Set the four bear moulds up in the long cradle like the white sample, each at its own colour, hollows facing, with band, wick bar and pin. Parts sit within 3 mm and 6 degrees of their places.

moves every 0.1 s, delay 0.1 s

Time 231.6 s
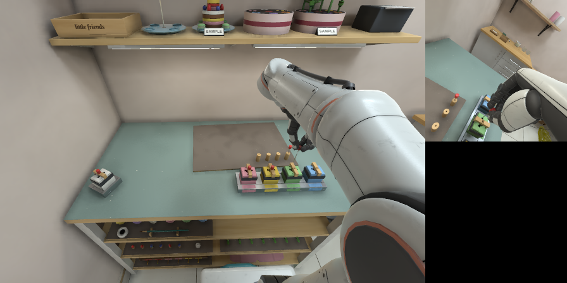C541 R577605365505600502600495504002t521554676i534578678m509577678r486560582l469558574e539531255

Rr500501498
R500500500
hold
R500500500
hold
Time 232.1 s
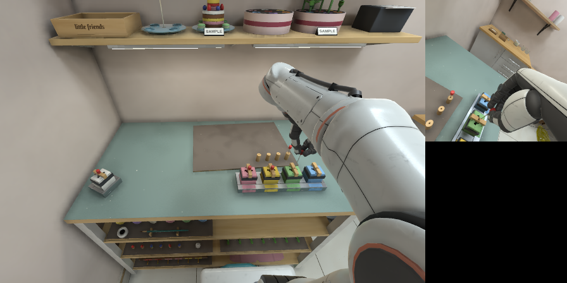C541 R578606362505600501600495504002t521554676i534577678m509577678r486561579l468559572e539531252

hold
R501500500
hold
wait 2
R500500499502500500500
R499501499504500499500
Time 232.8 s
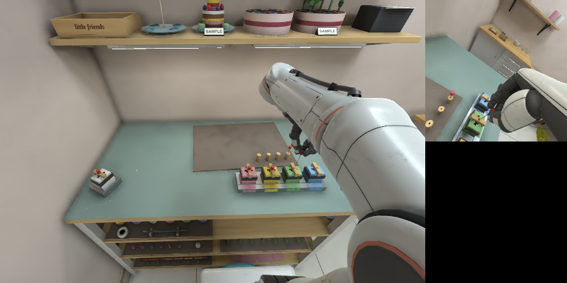C541 R578607362505600501600495504002t521554676i534577678m509577678r486561579l468559572e539531253

R499502498
R500503499501500500500
R500502500
R500502500
R500502500
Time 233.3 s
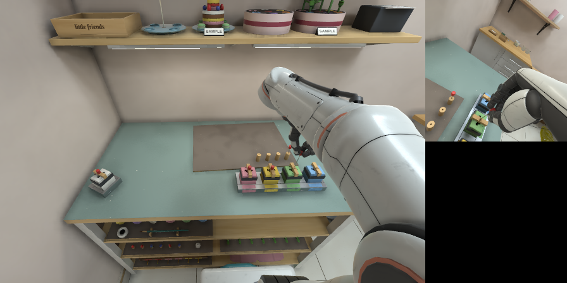C541 R578608362506600505600494504002t521554676i534577678m509577678r486561579l468559572e539532251

R500502499
R500502499
R500502500
R500502500
R500503500
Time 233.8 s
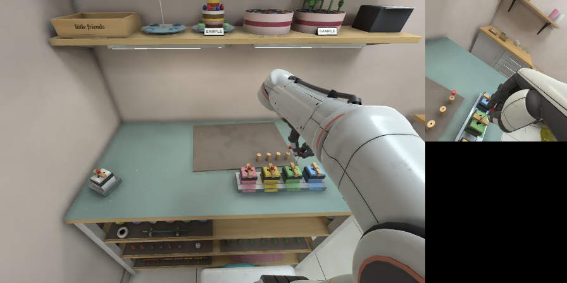C541 R578609362506600504600494504002t521554676i534577678m509577678r486561579l468559572e539532251

R501503500
R501503500
R500504499
R500505499
R500505500
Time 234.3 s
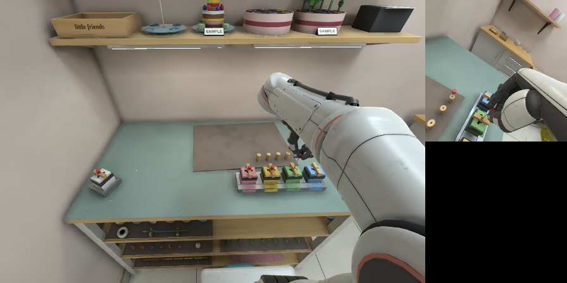C541 R578611362506600504600494504002t521554676i534577678m509577678r486561579l468559572e539532251

R500505500
R500505499
R500505499
R500505500
R500505500
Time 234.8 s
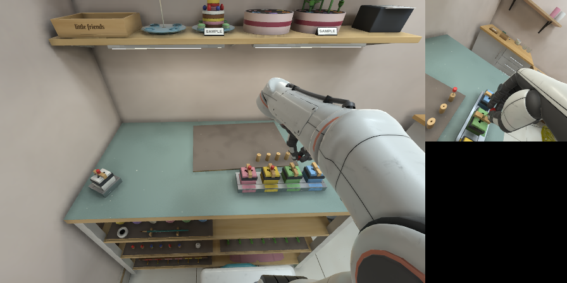C541 R578614362506600504600494504002t521554676i534577678m509577678r486561579l468559572e539531252

R500505500
R500505500
R501505499
R501505499
R500504500
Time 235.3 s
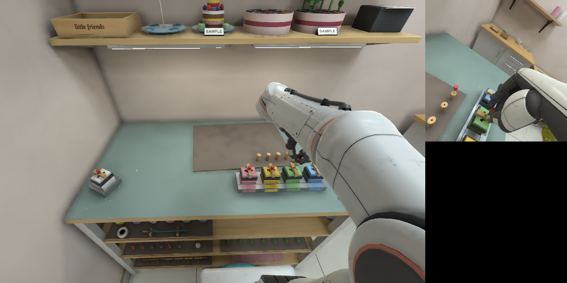C541 R578617362506600504600494504002t521554676i534577678m509577678r486561579l468559572e539531252

R500504500
R500505500
R500505500
R500505500
R500505499
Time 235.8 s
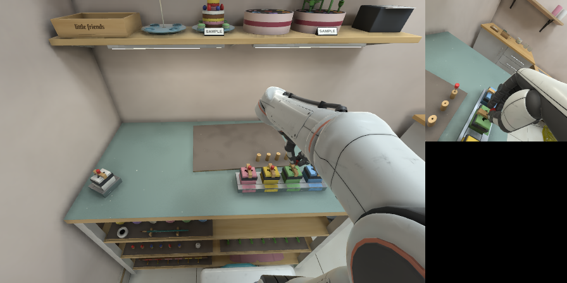C541 R578620362506600504600494504002t521554676i534577678m509577678r486561579l468559572e539531253

R500505499
R500505500t501506498i499495498m499497499
R501505500
R501505500
R500505500t501504499i499497499m500499500r499500500l501500501
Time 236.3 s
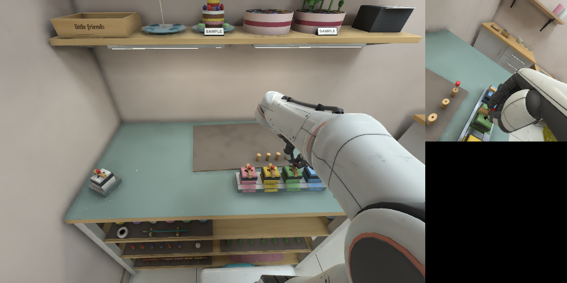C541 R578623362506600504600494504002t521554676i534577678m508576678r486561579l468559572e539531254

R500505499r499499502l501499502
R500504499i499498499m500498499
Rr500499502l501499502
hold
hold
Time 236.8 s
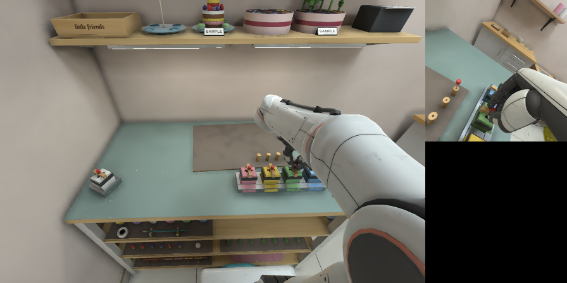C541 R578625362506600504600494504002t521553676i534577678m509576678r485560582l469558574e539531255

Rt500502499i500498499m500499499
Rt499500500i500499500m500500501l500500499
Rt500499500i500501500m500501500
Rt500498500i500502500m500502500
Rt500498500i500503500m500503500
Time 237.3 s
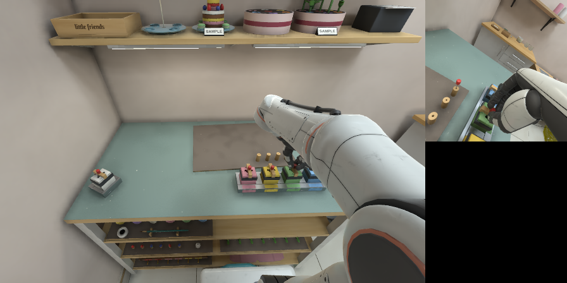C541 R578625362506600504600494504004t521552676i534578678m508577678r486559582l469558574e539531255

Rt500497500i500503500m500504500
Rt500497500i500504500m500504500l500500501
Rt500499500m500505500r500499503l500500504
Rl501499505
Ri500501500r500498509l501499503
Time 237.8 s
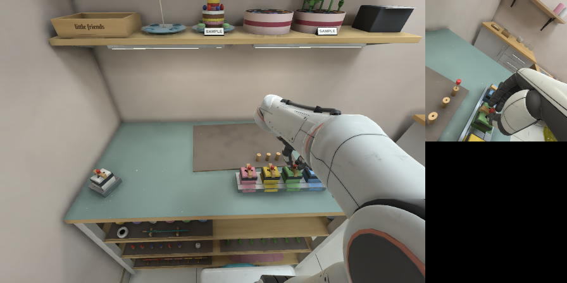C541 R578625362506600504600494504013t521549676i534583678m509583678r486559584l468558576e539531255

R500497500t500497500i500503500m500503500r500499507l502497505
R500493500r500499507l501499505
R500488500l501499505
R500483499i500501500r500500502
R501478503t500499500i500502500m500502500
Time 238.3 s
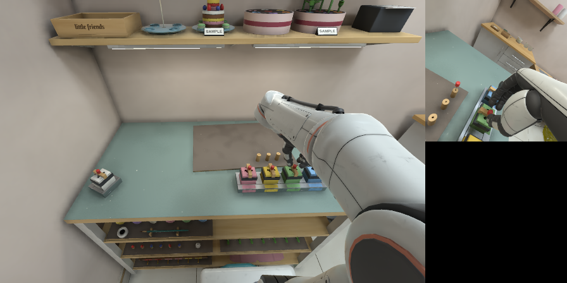C541 R578622362506600504600494504019t521546676i534586678m509586678r486557593l470555584e539531254

R503474511
R506479525
R509490542498500500500
R511504553
R511519554498500500500
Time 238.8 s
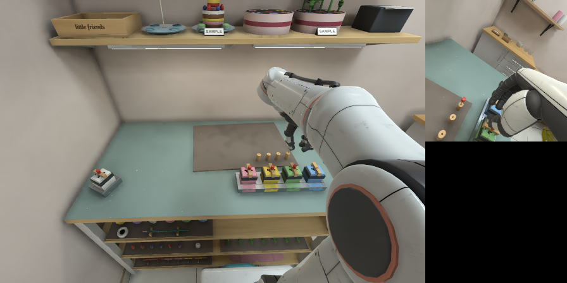C541 R580612376506600503600494504021t521546676i534588678m509588678r486557594l470555584e539531263

R509523544499500500500
R506517530500500500500
R504508516
hold
hold
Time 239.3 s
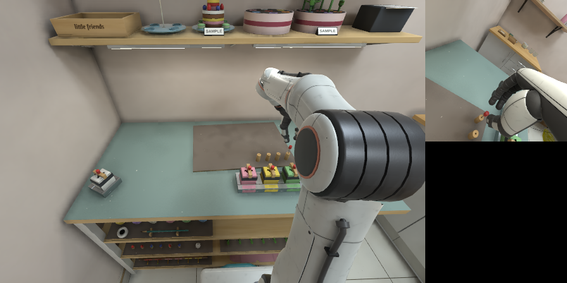C541 R584621394505600500600495504021t521546676i534588678m509588678r486557594l470555584e541535286

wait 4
R500499499
hold
hold
R500503499
R500509499
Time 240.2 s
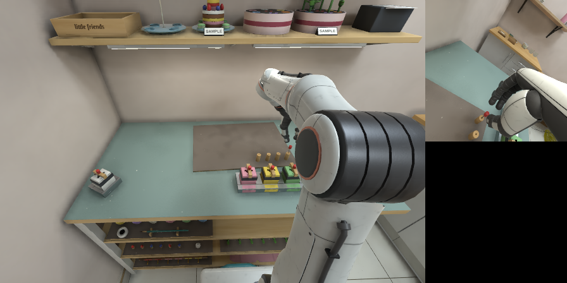C541 R584620394505600501600495504021t521546676i534588678m509588678r486557594l470555584e541535286

R500516499
R501518500499500500500t500502500i500497500m500497500
R501515500t500505500i500495500m500495500
R500510499i500495500m500495500
R500504498t500504500i500495500m500494500
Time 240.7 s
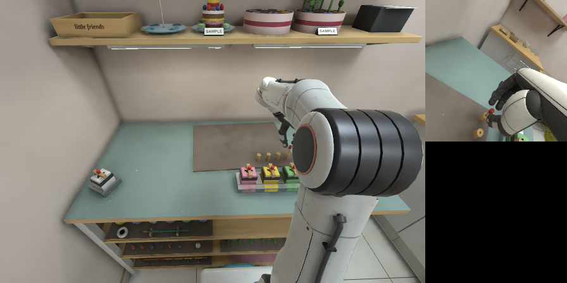C541 R584628394505600500600495504017t521547676i534586678m509586678r486557594l470555584e541536288

Rt500504500i500495500m500495500
Ri500495500m500494500
Rt500504500i500494500m500494500
Rt500504500i500494500m500499500
Rt500501500i499499500m500499499
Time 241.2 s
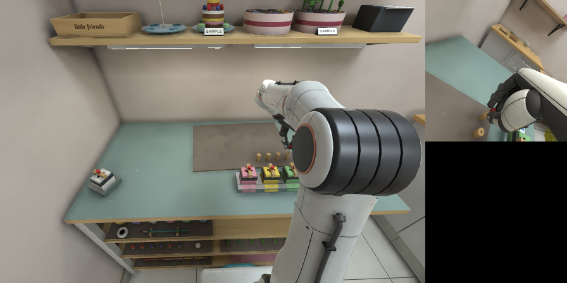C541 R584630393505600500600495504004t521553677i534578678m509578679r486557594l470555584e541536289

Rt501505498i499499499m500497498r500500498l500500499
Rm500496498r500500496l501501496
Rt501506498i499496498m500495498r500500496
Ri499496499r500500496l501501496
Rm500496499r500500496l501501497
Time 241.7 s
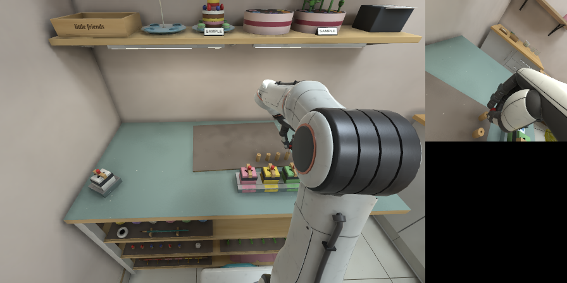C541 R584629394505600500600495504002t522554676i534577678m509577678r486557590l470556581e541536289

R500497500r500500496l500501497
R500494500
R500488499t500506499r500501497l500501498
R500482499l500501498
R500476499r500502498
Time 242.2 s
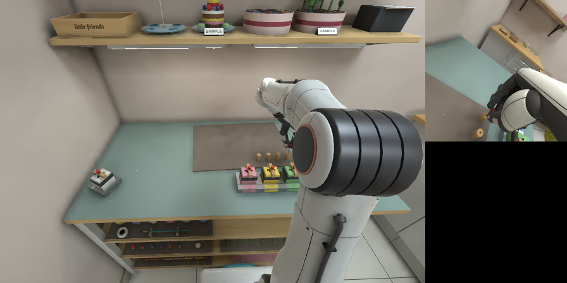C541 R584627394505600500600495504002t522553676i534577678m509577678r486557586l469557577e541536288

R500471499r499502498
R500467499
R501463498
R504464491
R509469482501500501500t500507498m500496498r500501499l501500499
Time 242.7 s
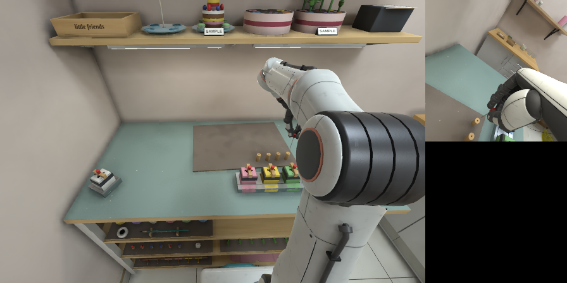C541 R584611393505600500600495504002t522554677i534577678m509577679r485560583l469558575e541535284

R517478466502500501500t500508497i499496498r500501498
R524488452502500501500t499507498l500501498
R527502446502500501500t499508498r500501498
R526514449501500501500r500501498
R519515462
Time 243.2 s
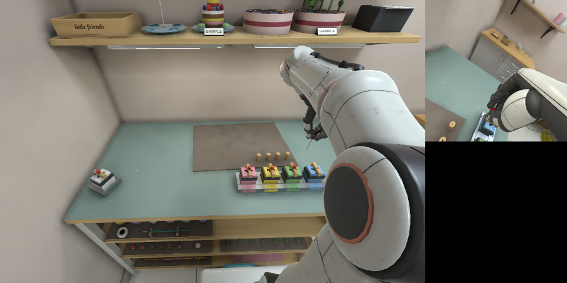C541 R594602375503600503600497504002t521554677i534577678m509577678r486560581l469559573e540531264

R511509476l501500499
R505504489
hold
Rt500506498i500497499
Rt500505498r500500501l500499501
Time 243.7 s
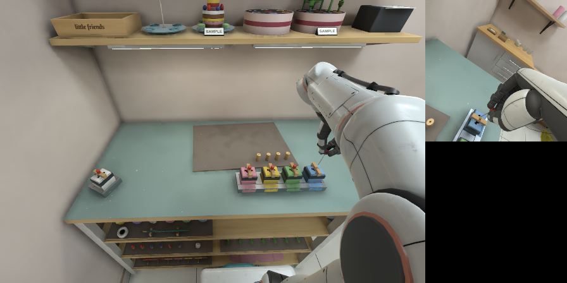C541 R600606363503600504600497504002t521554677i534577678m509577679r486561580l469559572e538531255

Rr500499502l501499502
hold
R500500500499500501500m500497498l501500502
R501501501496500502500
R501502501496500503500
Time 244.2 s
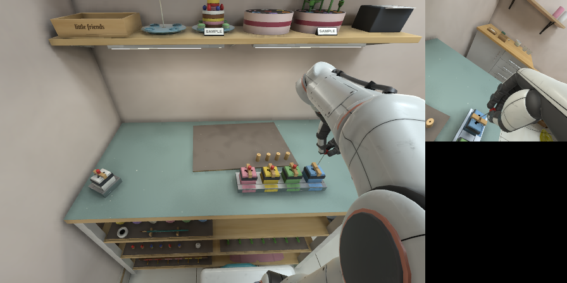C541 R600607363502600503600497504002t521554677i534577678m509577678r486560582l469558574e538531256

R501502501
R500502500
hold
R500502499
R500502499
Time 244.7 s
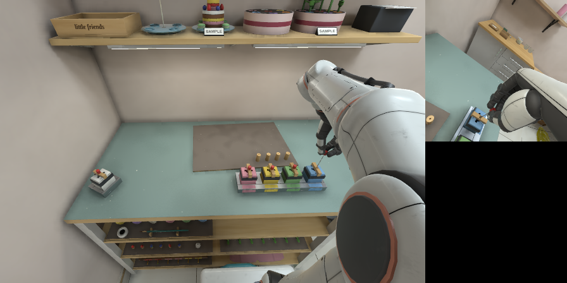C541 R600608363500600499600500504002t521554677i534577678m509577678r486560582l469558575e539531259

R500502500
R500502500
R500502499
R500502499
R500503500
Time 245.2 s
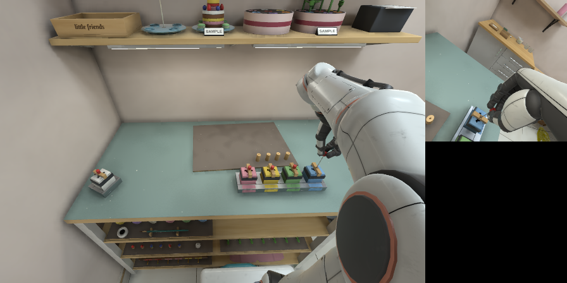C541 R600609363500600499600500504002t521554677i534577678m509577678r486560582l469558575e539531259

R500504500
R500504500
R500504499
R500505499
R500505500
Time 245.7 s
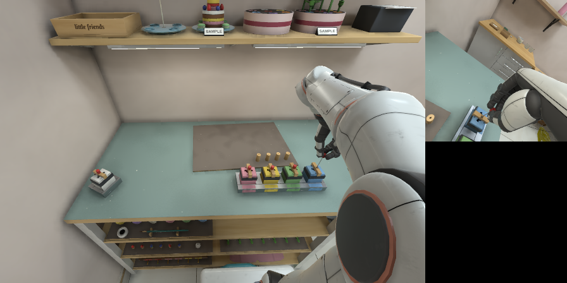C541 R600612363500600499600500504002t521554677i534577678m509577678r486560582l469558575e539531259

R500505500
R500505500
R500505499
R500505499
R500505499
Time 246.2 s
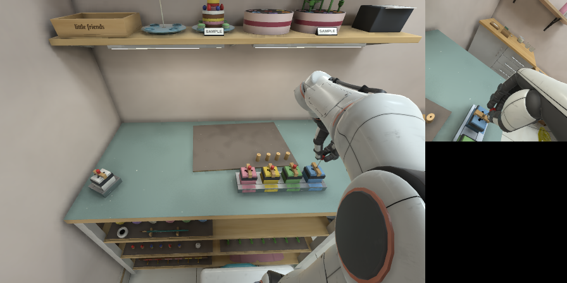C541 R600615363500600499600500504002t521554677i534577678m509577678r486560582l469558575e539531259

R500505500
R500505500
R500505500t500506498i499498500r500500501
R500505499
R500505499
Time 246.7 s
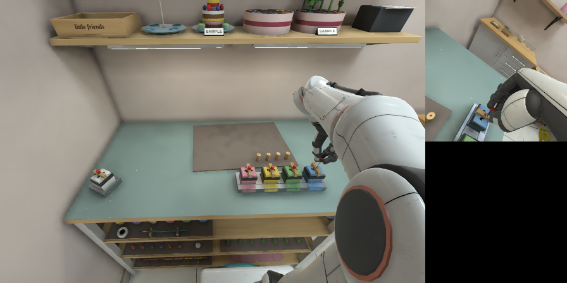C541 R600617363500600499600500504002t521554676i534577678m509577678r486560582l469558575e539531260

R500505500
R500505500
R499504500
R499504499
R500505499
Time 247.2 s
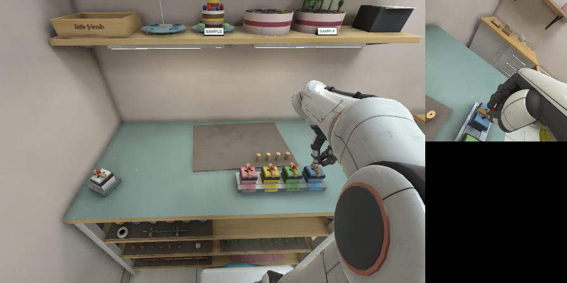C541 R600620363500600499600500504002t522554676i534577679m509577678r486560583l469558575e539531261

R500505500
R500505500
R500505500
R500505499
R500505499
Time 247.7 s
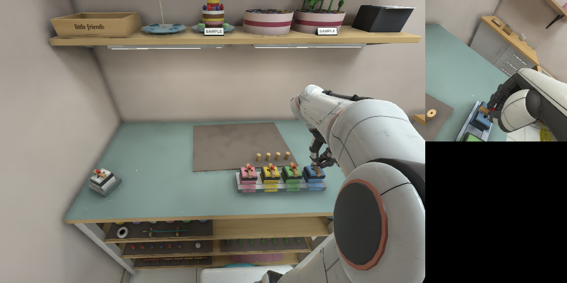C541 R600623363500600499600500504002t522554676i534577679m509577678r486560583l469558575e539531262

R500504500
hold
hold
hold
Rt500503499i500499499m500498499
Rt500501500i500499500m500499500
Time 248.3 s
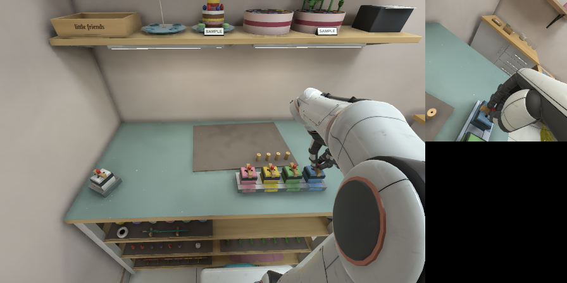C541 R600625363500600499600500504002t522554676i534577679m509577678r486560583l469558575e540531262

Rt500499500i500501500m500501500
Rt500498500i500502500m500502500
Rt500498500i500503500m500503500
Rt500497500i500503500m500503500
Rt500496500i499507500m500506500r500499503l500498503
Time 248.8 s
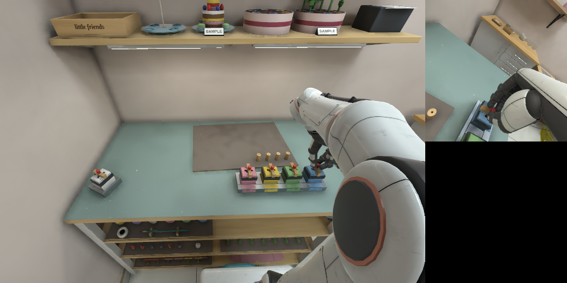C541 R600625363500600499600500504006t522552677i534579679m509579678r486560583l469558575e540531262

Rt500498500i499505500m500504500r500501505l500498505
Ri499503500r499501505l500500504
Rr499501504l500501504
R500497499t500498500i500502500m500502500l501500502
R500493499r500499502l500500502
